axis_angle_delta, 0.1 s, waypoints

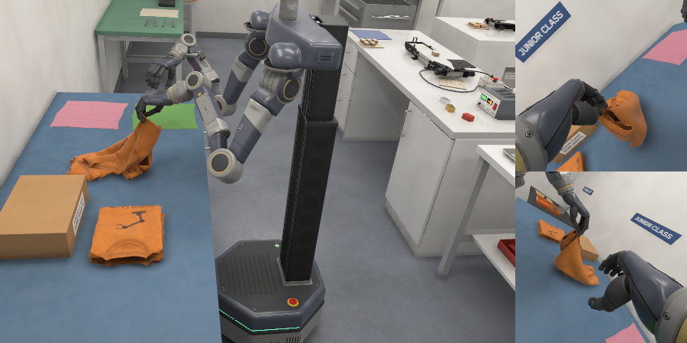R 455 -245 1034, 29 41 -87, 50 71 50, 62, tips 15 9 124, 21 85 126, 4 86 125, -12 86 122, -28 88 109. L 494 22 1027, 36 -11 -93, -90 24 -37, 0, tips 12 -59 116, 23 -59 126, 2 -58 126, -12 -52 122, -28 -54 109. Base. Camera 384 1517 1727, -16 -84 -52, -99 15 7

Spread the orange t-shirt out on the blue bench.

right position: 0.0 0.0 0.0; gripper: 6.2; thumb: 0.0 0.0 0.0; index: 0.0 0.0 0.0; middle: 0.0 0.0 0.0; ring: 0.0 0.1 0.0; little: 0.0 0.0 0.0
left position: -3.0 0.4 -3.0; rotation: 0.32 0.95 0.00 4.4; thumb: 0.8 -1.7 -1.3; index: -0.3 2.2 -1.0; middle: 0.3 1.2 -0.6; ring: 0.0 -0.1 0.0; little: 0.0 -0.1 0.0
base: 0.1 -0.1 0.1
